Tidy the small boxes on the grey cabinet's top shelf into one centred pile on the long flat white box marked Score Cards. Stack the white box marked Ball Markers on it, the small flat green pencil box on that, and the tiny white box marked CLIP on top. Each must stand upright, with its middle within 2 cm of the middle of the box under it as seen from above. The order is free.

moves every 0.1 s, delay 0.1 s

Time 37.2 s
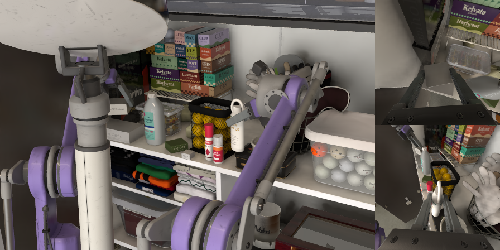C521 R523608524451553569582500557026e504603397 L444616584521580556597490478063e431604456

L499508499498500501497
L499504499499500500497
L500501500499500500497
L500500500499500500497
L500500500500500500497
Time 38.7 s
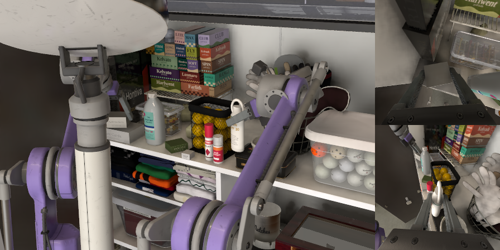C521 R523608524451553569582500557026e504603397 L443624583517584551598493479063e432604454

L499501500500500500513
hold
hold
hold
L500500500
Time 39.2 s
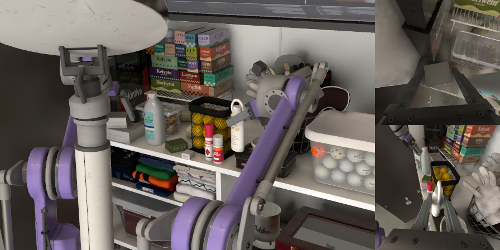C521 R523608524451553569582500557026e504603397 L443625583517584551598493479076e432604454

hold
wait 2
L499495497
L499489494500500500497
L500481488501501499500
L502474482503503499500
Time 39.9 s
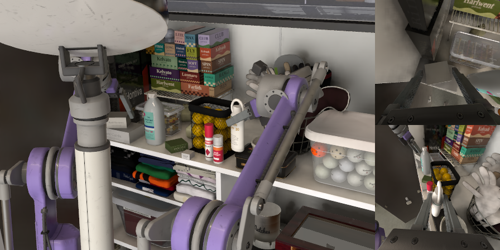C521 R523608524451553569582500557026e504603397 L443622582517584551598493479076e432604454

L510470476507506499497
L520470472510509498500
L530473470511511498497
L536477471509512498500
L541482472507512499497
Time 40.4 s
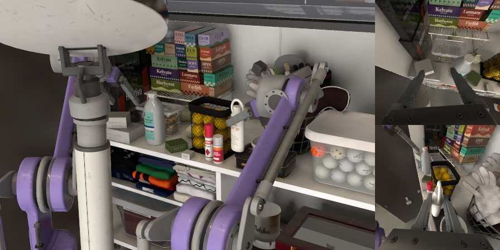C521 R523608524451553569582500557026e504603397 L453606566528575560593495463067e432603441

L544487474506511500500
L546490476505511500497
L547491478504511500500
L547495485503510500497
L546500493502508500500
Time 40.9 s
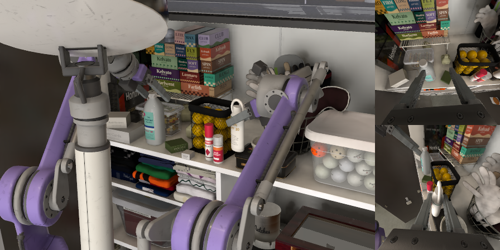C521 R523608524451553569582500557026e504603397 L477599552541569560583499444058e428603431

L542504501501506499497
L536505506500505499500
L524504505500503500497
L514503503500502500500
L506501501500501499497
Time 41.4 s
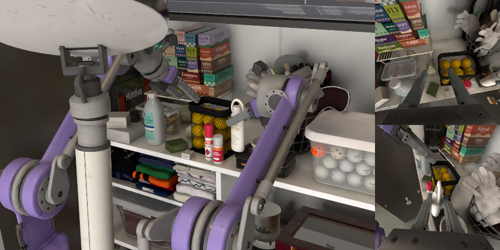C521 R523608524451553569582500557026e504603397 L496601553546568557578500437052e427603437

L502500500
L501500500500500500497
hold
L500500500500500500497
hold
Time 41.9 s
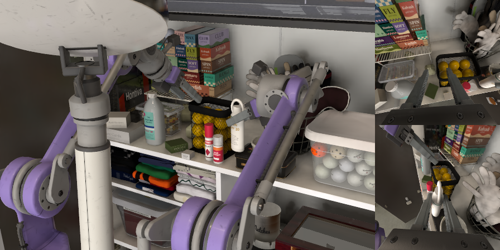C521 R523608524451553569582500557026e504603397 L498601553547568557577500437043e427603438

L500500500500500500497
hold
L500500500500500500497
hold
L500500500500500500497
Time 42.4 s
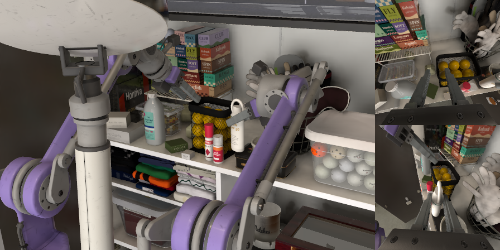C521 R523608524451553569582500557026e504603397 L498601553547568557577500437037e427603438

hold
L500500500500500500497
hold
L500500500500500500497
hold
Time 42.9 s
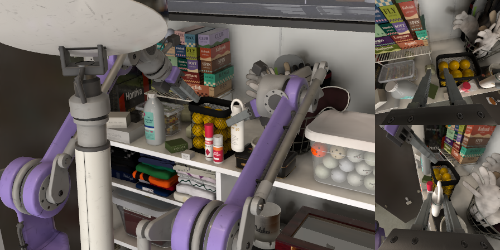C521 R523608524451553569582500557026e504603397 L498601553547568557577500437028e427603438

L500501501500500500494
L502504503
L504507505500501500494
L507511509
L508513510
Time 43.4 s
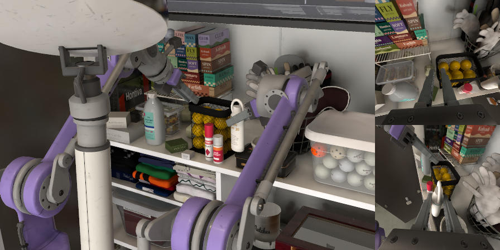C521 R523608524451553569582500557026e504603397 L498603554547568557577500436016e427603439

L506510508
L503506505
L501502502
hold
L500500500500500500494
hold
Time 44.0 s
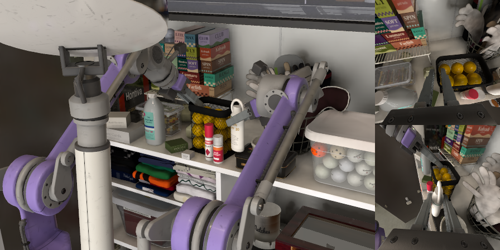C521 R523608524451553569582500557026e504603397 L501607558547568556577500436016e428603440

hold
L500500500500500500497
hold
L500500500500500500497
hold
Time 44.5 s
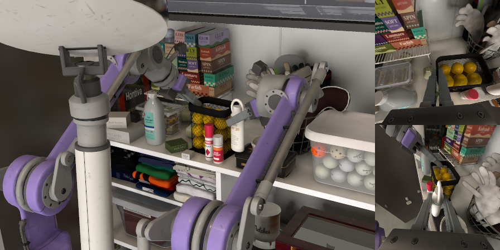C521 R523608524451553569582500557026e504603397 L501607558547568556577500436004e428603440

hold
hold
hold
L501500501500500500504
L502500503
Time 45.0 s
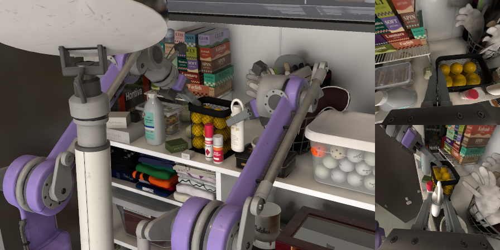C521 R523608524451553569582500557026e504603397 L501607558547568556577500436001e428603440

L504500507
L507500510
L509500512500499500500
L510499514
L511499516
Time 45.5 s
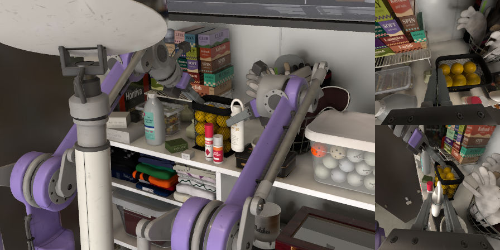C521 R523608524451553569582500557026e504603397 L504607562547568557577500436002e430603445

L511500516
L510500516500500500500
L510499515
L509499513
L507500510
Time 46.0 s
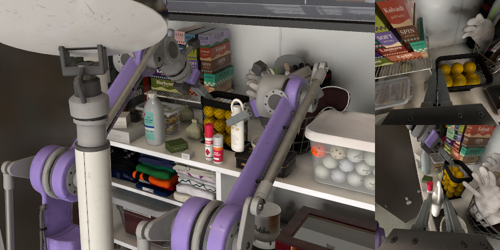C521 R523608524451553569582500557026e504603397 L510607571546568557577500436002e436604455

L504500506
L502499504500500500518
L501499502
hold
hold
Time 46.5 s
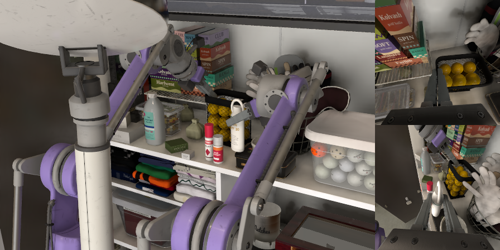C521 R523608524451553569582500557026e504603397 L513607574546568556577500436006e439605460

hold
L500500500
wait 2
R499500503
R498499507
R496499513
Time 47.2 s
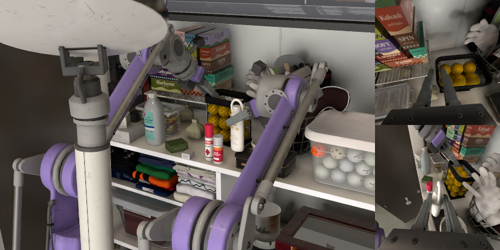C521 R523608525451553569582500557026e504603397 L513607574546568557577500437020e439605460

R494499518
R493500523
R492502525
R493507523500499500500
R494513518
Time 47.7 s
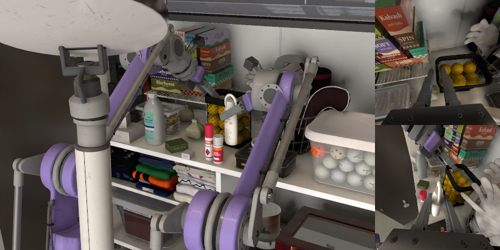C521 R520608537451553569582500558026e508604404 L513607574546568557577500437020e439605460

R496516514
R496516511
R498515507
R500512504
R500509502
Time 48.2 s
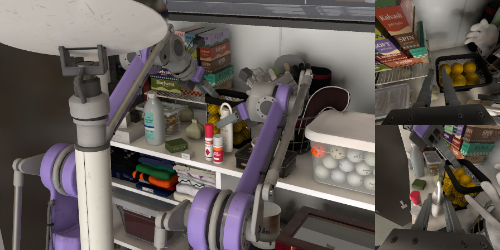C521 R518617543451553569581500558026e509605408 L513607574546568557577500437020e439605460

R500506501500500500512
R500503500
hold
hold
hold
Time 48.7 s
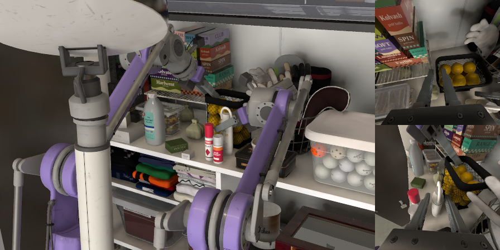C521 R518619544451553569581500558038e509605408 L513607574546568557577500437020e439605460

hold
R503497496
R506494492
R511489485
R515484478500501500506
R518482469501504501500
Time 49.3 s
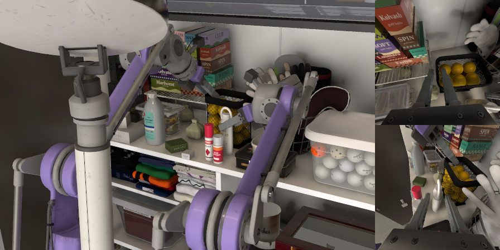C521 R521615539451553569581500558038e508604406 L513607574546568556577500436020e439605460

R518483463501507501514
R518484458501510500500
R517485457501511500506
R515487461501510501500
R513490468501509501500
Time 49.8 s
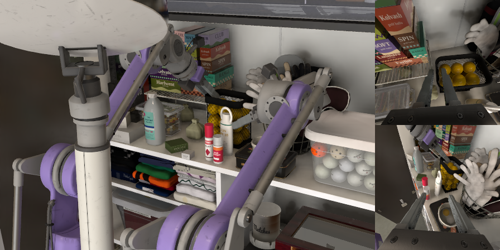C521 R531606517462551577590500544058e499603390 L513607574546568557577500436020e439605460

R510493478501507500500
R506496487500504500500
R502498495
R500500499500500500503
R500500500
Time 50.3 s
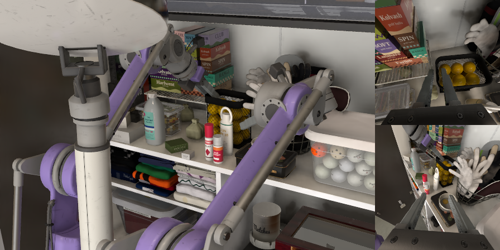C521 R534603508469550581593500536058e492603383 L513607574546568557577500436020e439605460

hold
hold
hold
hold
L498496497
L495491494
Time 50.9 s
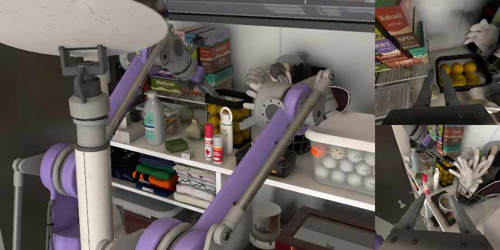C521 R534603508469550581593500536061e492603383 L513607574546568557577500436020e439605460

R500500500 L490485490
L483481486501500499507
L473484486503502497500
L463488488505504496513
L456491489506505495500
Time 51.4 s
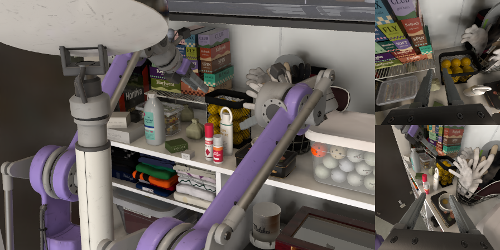C521 R535604508469550581593500536061e492603383 L502599568550565557576500435032e435604454

L454492490506505495504
L455494492505506495500
L457497494505506496500
L461500497505505496500
L467501499503505497500
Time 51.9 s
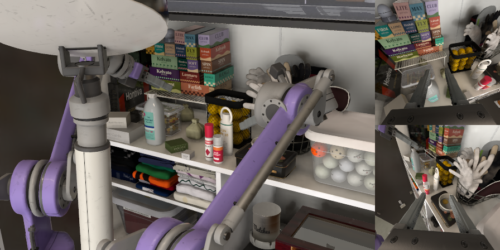C521 R534604508469550581593500536061e492603383 L480596564560555558569500428037e431603437

L477501500502504499500
L487502501501502499500
L494502500
hold
L499500500
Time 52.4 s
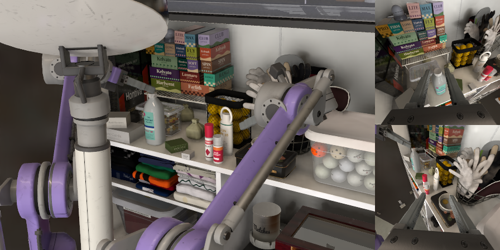C521 R534604508469550581593500536061e492603383 L468596564566550556565500424037e433603435

hold
hold
hold
L503503502
L505506504
L507509507
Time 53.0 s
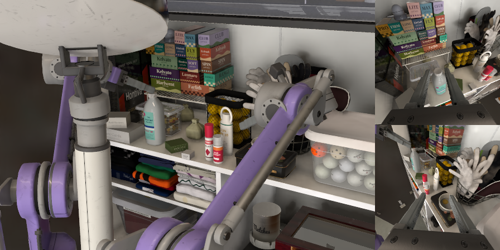C521 R534603508469550581593500536061e492603383 L468597564566550556565500424037e433603436

L508511509500501500500
L508510507
L505507504
L502503502
L501501500
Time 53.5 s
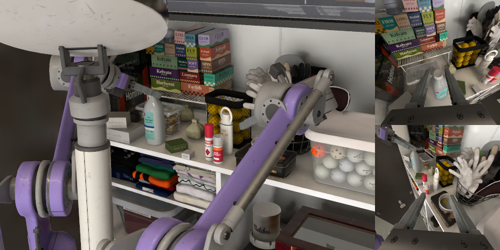C521 R534604508469550581593500536061e492603383 L472601568566550556564500423037e432603437

hold
L500500500501500501497
L500500500501500501497
L500500500500500500500
L500500500500500500497
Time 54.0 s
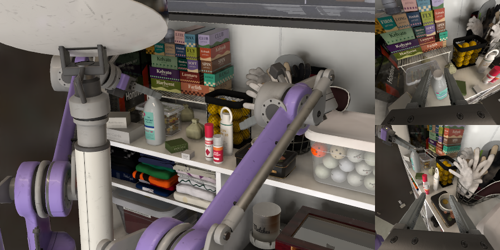C521 R534604508469550581593500536061e492603383 L473602568566550556564501423034e432603436

hold
L500500500500500500497
hold
L500500500500500500497
hold
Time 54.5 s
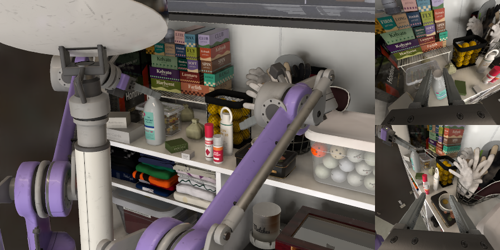C521 R534604508469550581593500536061e492603383 L473602568566550556564501423028e432603436

L500500500500500500497
hold
L500500500500500500497
L500500500500500500497
L500500500500500500497
L500500500500500500497
L500500500500500500497
L500500500500500500497
L500499500500500500497
L499496500500500500497
L499493500499500499497
L499487499499500499497
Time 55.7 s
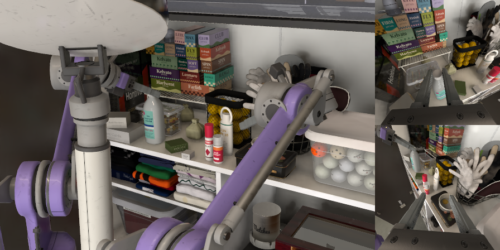C521 R534604508469550581593500536061e492603383 L472601568566550556564501423024e432603437

L501483497500500500497
L506486495500500500497
L513492493500500499497
L521496490
L528499488500500500497
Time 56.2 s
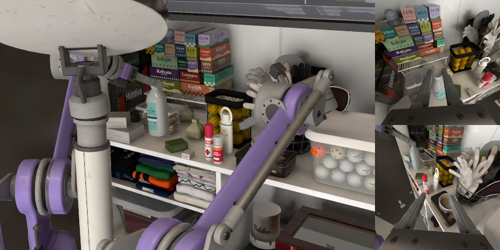C521 R534604508469550581593500536061e492603383 L475595566566550556564499424024e432603439

L533500485500500500497
L535500484500500500497
L535499484
L535499484500500500497
L533500484
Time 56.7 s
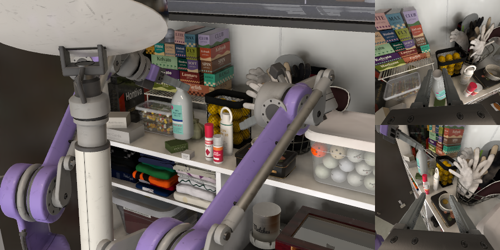C521 R534604508469550581593500536061e492603383 L495594557566550556565500424024e428603434

L530501486500500499497
L523505490500500499497
L516509493500500500497
L510512496500501500497
L505513499
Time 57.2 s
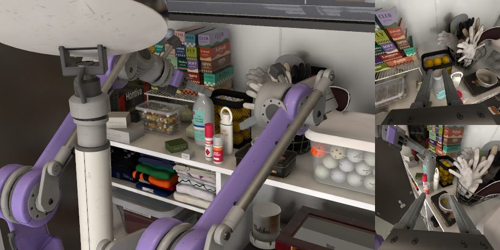C521 R534604508469550581593500536061e492603383 L508597550566550556565500424024e424603432

L503512500
L502509500500500500518
hold
hold
hold
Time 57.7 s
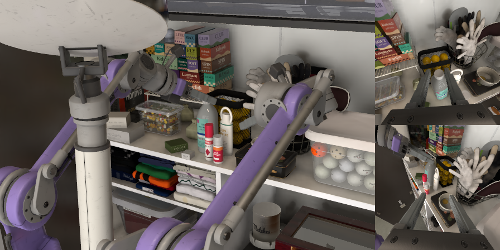C521 R534604508469550581593500536061e492603383 L509602550567550556565499424041e423603430

L500501500
hold
hold
hold
L496497497
L492494493
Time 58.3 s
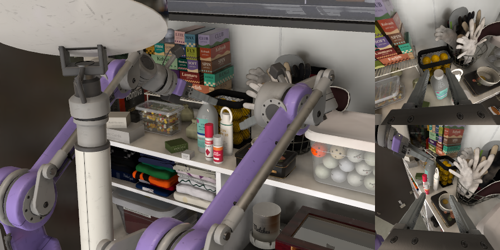C521 R534604508469550581593500536061e492603383 L509602550567550556565499424042e423603430

L485490488
L479490485500501501517
L473501489499504502500
L470513495498506502500
L467523500498509502500
